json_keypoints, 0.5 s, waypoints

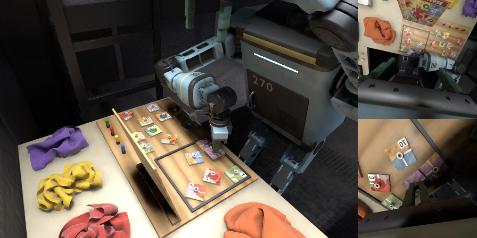R 347 -13 48, -1 0 -100, -53 -85 0, 12. L 432 -19 479, 0 0 -100, 0 -100 0, 110. Base. Camera 786 416 637, -43 -67 -61, -84 54 1
{"right": {"points": [347.8, -13.1, 167.8, 355.8, 1.1, 47.8, 338.6, -26.4, 47.8]}, "left": {"points": [431.8, -19.2, 598.6, 431.7, -84.1, 478.6, 431.8, 45.9, 478.6]}, "base": [0.0, 0.0, 0.000]}

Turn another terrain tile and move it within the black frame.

{"right": {"points": [347.6, -13.0, 163.3, 353.9, -1.4, 43.3, 340.0, -23.7, 43.3]}, "left": {"points": [431.7, -19.0, 598.7, 431.6, -84.0, 478.7, 431.7, 46.0, 478.7]}, "base": [0.0, 0.1, 0.000]}
